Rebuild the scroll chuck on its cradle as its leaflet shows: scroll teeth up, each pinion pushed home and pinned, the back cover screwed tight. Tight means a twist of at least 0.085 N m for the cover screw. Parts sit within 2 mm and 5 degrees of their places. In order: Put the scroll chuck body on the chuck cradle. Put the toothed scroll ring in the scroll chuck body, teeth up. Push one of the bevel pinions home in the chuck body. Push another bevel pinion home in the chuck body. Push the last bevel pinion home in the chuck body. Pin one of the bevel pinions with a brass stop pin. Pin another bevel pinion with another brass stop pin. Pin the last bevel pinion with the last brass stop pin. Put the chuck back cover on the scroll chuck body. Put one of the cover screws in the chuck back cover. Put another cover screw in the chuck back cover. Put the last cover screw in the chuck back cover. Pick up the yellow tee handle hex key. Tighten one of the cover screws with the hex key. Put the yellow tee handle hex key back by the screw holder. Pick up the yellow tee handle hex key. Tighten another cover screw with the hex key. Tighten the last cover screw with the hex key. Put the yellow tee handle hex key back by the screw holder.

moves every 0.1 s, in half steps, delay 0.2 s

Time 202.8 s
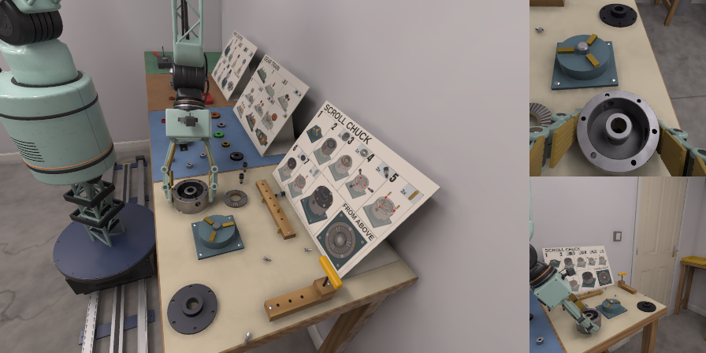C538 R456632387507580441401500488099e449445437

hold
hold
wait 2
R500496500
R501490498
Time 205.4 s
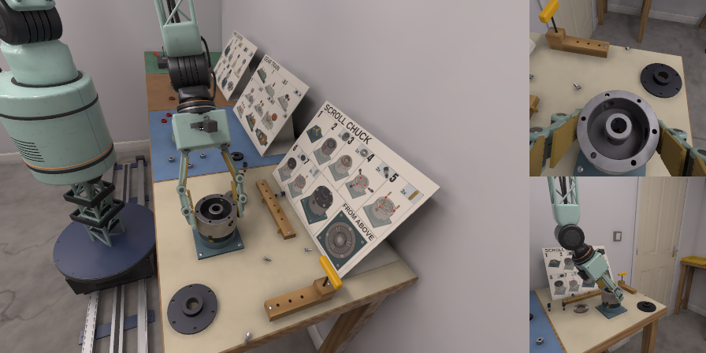C538 R479617356523581446408500461099e432435417

hold
R499494502
R497498503
R497504503
R499506504
R500506503
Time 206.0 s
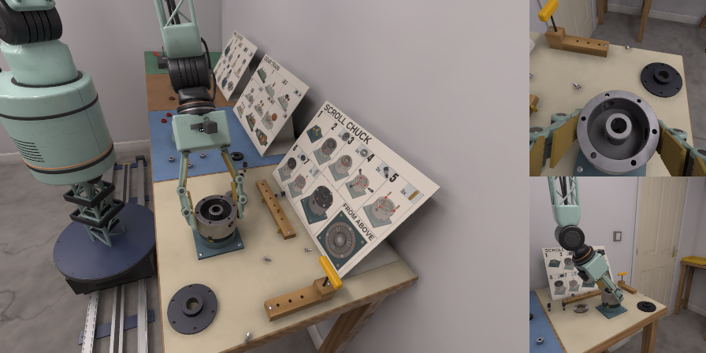C538 R479618356523581446408500461099e432436416

R499506502
R497506503
R499508502500498500500
R500506503
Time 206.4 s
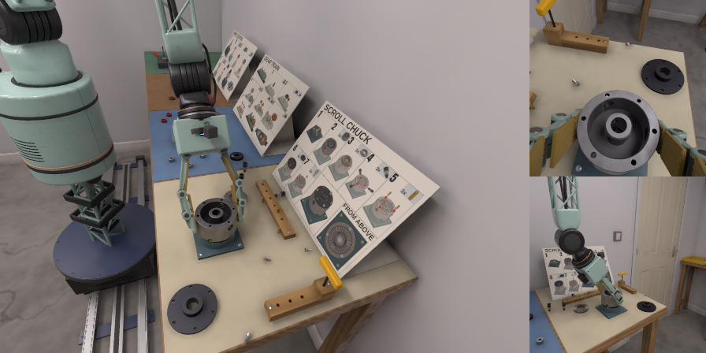C538 R479621356523581446408500461099e434438416

R499498502
R499496502
R499496502
hold
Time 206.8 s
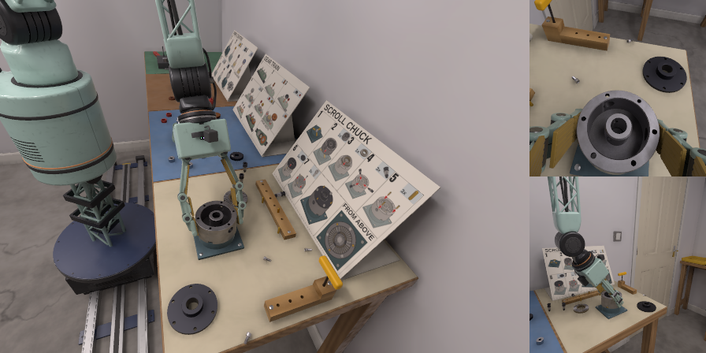C538 R479623356523581446408500460099e435440415

hold
R500504500500500500519
hold
hold
hold
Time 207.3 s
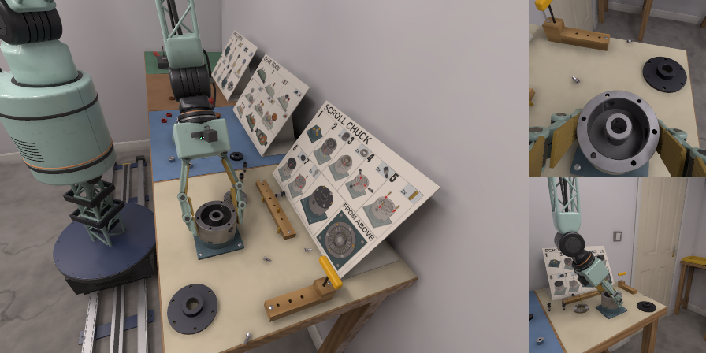C538 R479623356523581446408500460100e435440415

R499502502
hold
hold
hold
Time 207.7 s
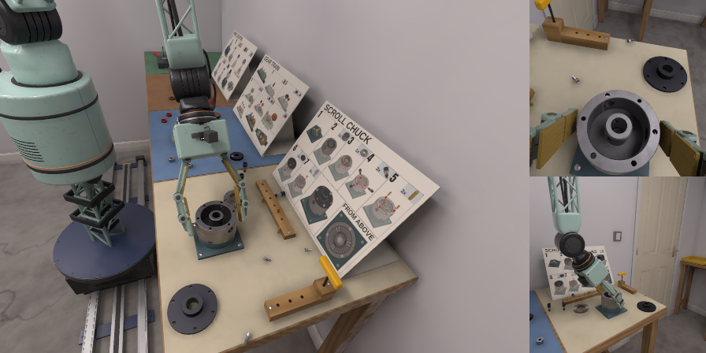C538 R479624356523581446408500460118e436440415

R500492500
R500482500
R500464500
R500452500
R500444503
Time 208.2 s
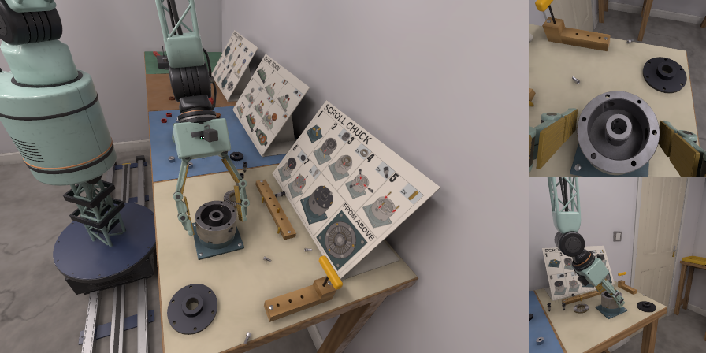C538 R479622356523581446408500460118e435439415

R501446511500500500496
R503450528500498500500
R507454546498494499488
R511462573498490499500
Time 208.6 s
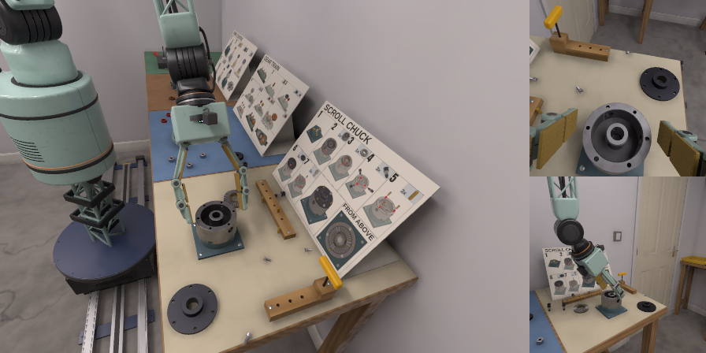C538 R479612357524581446408500460118e428431419

R513472592497488500490
R514490604497486500500
R514512604497486497494
R513542592498486499500
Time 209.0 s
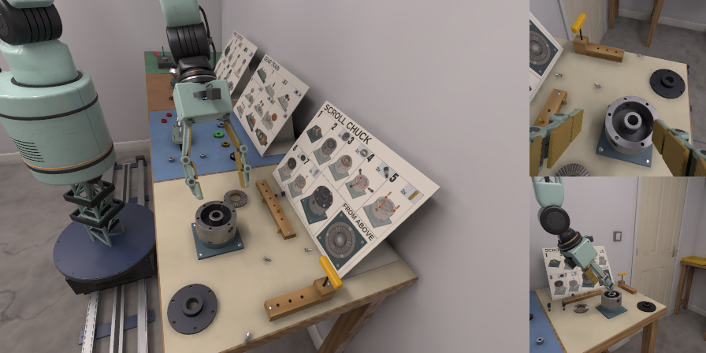C538 R481603371528580447411500454097e425423430

R513562580498488499500
R511572557500492500500
R509568540501494498500
R507550521
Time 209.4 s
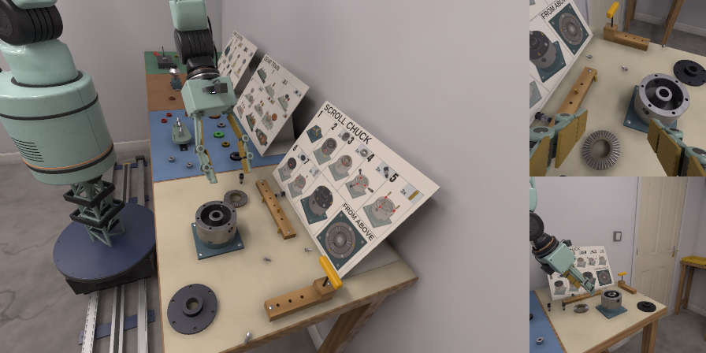C538 R484610390533578447416500446091e434428441

R502530510
R500512503502498501500
hold
hold
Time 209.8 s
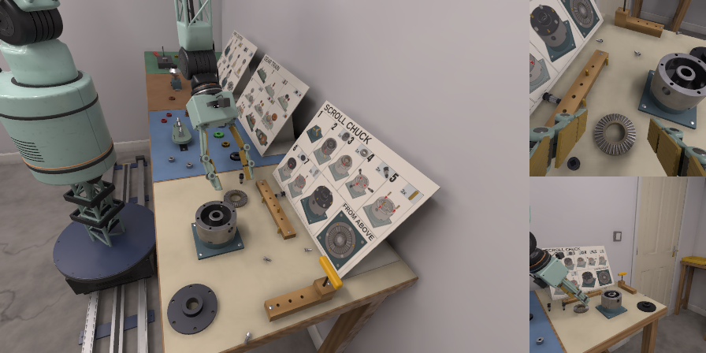C538 R486620396535578448417500445091e443437443

hold
R503506497
R505516494
R508528491
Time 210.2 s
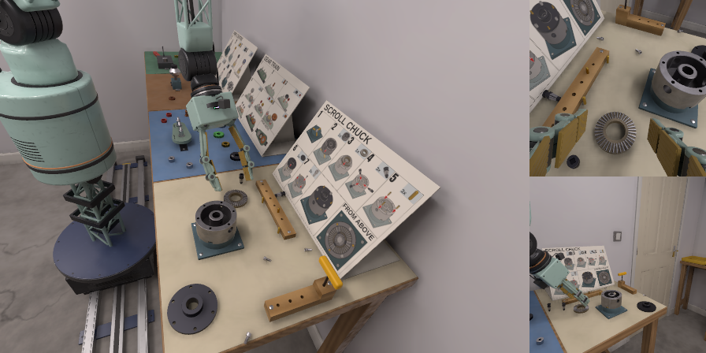C538 R486621396535578448417500444091e444437443

R510536488
R509536489
R508532491
R505520494
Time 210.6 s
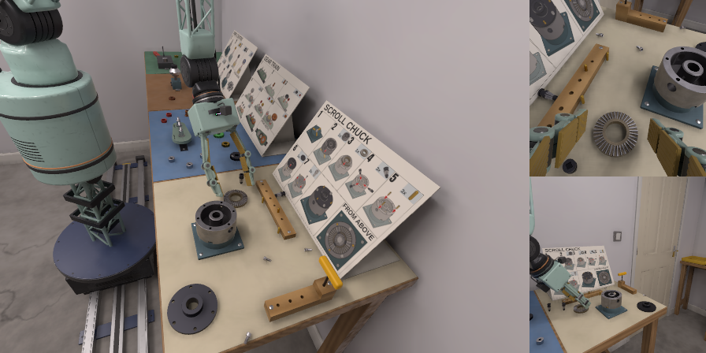C538 R487626394535578448417500444091e447442440

R503512497
R501504498
hold
hold
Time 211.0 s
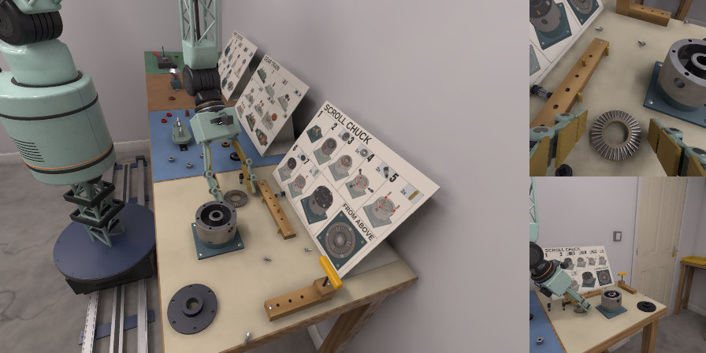C538 R488631392535578448417500444091e450447439

hold
R500500500501500498460
R500500500501500498460
R500500500500500500460
R500500500500500500460
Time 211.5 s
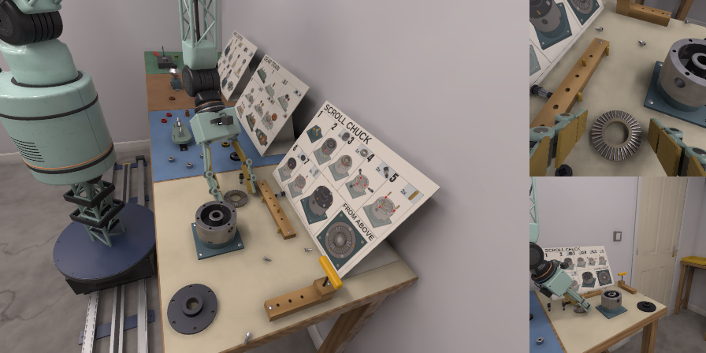C538 R488631392535578449417500444091e450447438

R500500500500500500460
R498500499500500500490
R500500500500500500490
R500500500500500500490
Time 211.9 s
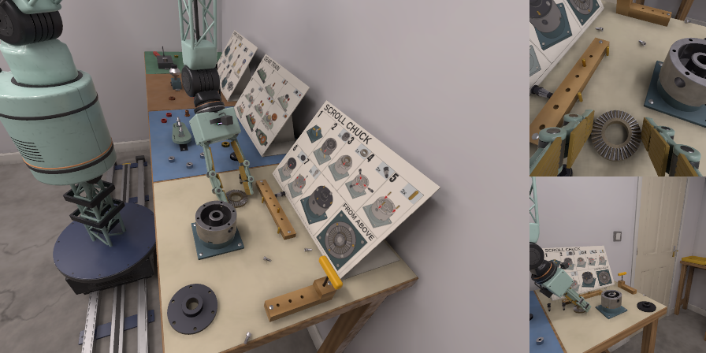C538 R488631392535578449417500444072e450447438

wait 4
R501494498
R500484497
R498466493
R496446486
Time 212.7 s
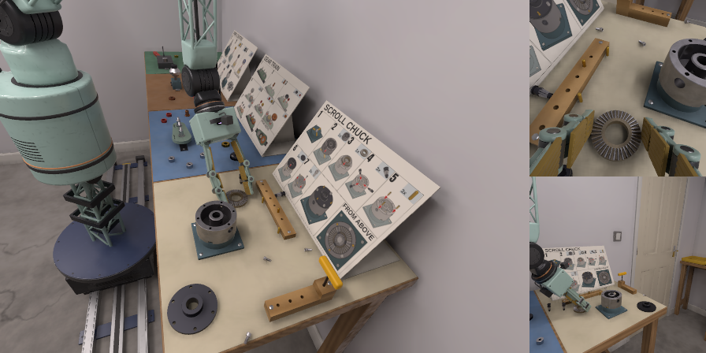C538 R488630392535578449417500444072e450447438

R492426475
R490414464
R486412450
R484420436
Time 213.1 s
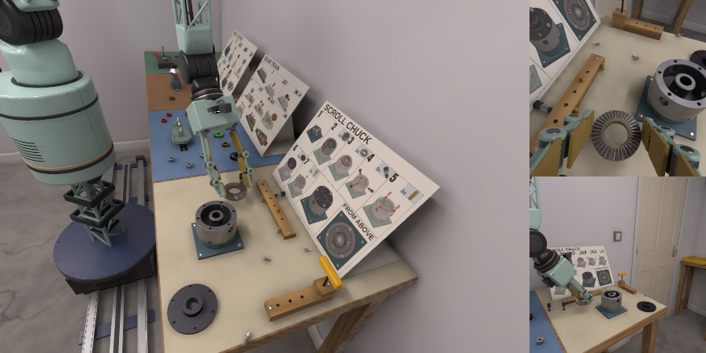C538 R487619388535578449417500444072e442438437

R481434421
R480452413
R479482411
R479506417
